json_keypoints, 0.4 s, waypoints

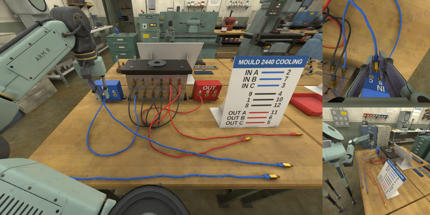R 673 127 139, -1 0 -100, -5 100 0, 14. Base. Head -14 41. Camera 237 -21 405, 73 -19 -66, -25 -97 0
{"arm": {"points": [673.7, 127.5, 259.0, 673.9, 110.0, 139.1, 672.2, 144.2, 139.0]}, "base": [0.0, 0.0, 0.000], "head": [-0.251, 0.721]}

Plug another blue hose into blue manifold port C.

{"arm": {"points": [730.5, 126.8, 253.5, 728.3, 116.6, 133.5, 732.6, 136.5, 133.5]}, "base": [-0.1, 0.0, 0.000], "head": [-0.252, 0.718]}
